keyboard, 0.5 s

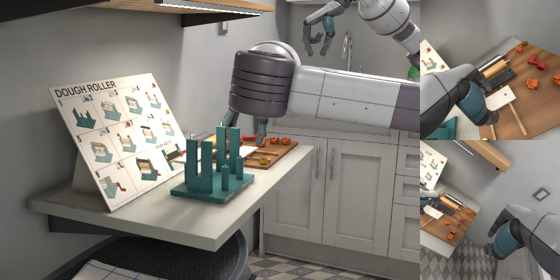R 367 58 1577, 0 100 0, -90 0 44, 9, tips 21 37 153, 23 79 155, 9 55 93. L 111 313 1343, 1 100 -1, 90 -1 -43, 59, tips 21 -18 153, 30 -98 154, 5 -98 154. Base. Camera 1249, 0 23 97, 100 0 0

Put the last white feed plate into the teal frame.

R> x1 L> f8 w1 x1
